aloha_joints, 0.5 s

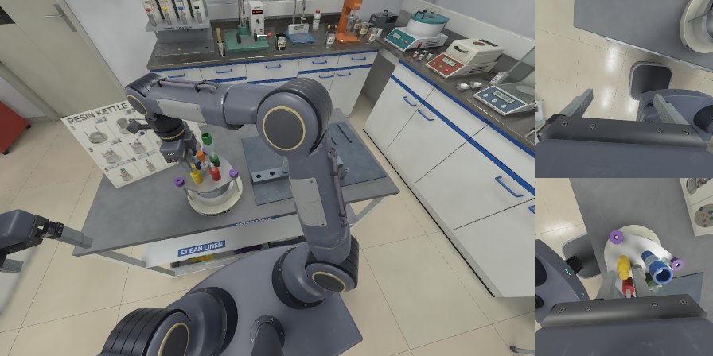R joints -41 42 -2 69 -14 82 -30, 455 65 230, 0 0 -100, 96 -29 0, 30. L joints -22 -19 -20 106 -26 93 2, 271 341 286, 0 0 -100, 0 -100 0, 110. Torso joints 486. Base. Head -22 55. Camera 39 -25 659, 53 -22 -82, -37 -93 0
[-0.382, -0.330, -0.348, 1.844, -0.461, 1.623, 0.032, 1.00, -0.724, 0.728, -0.037, 1.208, -0.244, 1.440, -0.527, 0.28, 0.486, 0.000, 0.000, 0.000, -0.384, 0.960]

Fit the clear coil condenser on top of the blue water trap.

[-0.382, -0.329, -0.349, 1.844, -0.461, 1.622, 0.031, 1.00, -0.709, 0.613, -0.050, 1.098, -0.223, 1.620, -0.499, 0.46, 0.486, 0.000, 0.000, 0.000, -0.384, 0.960]
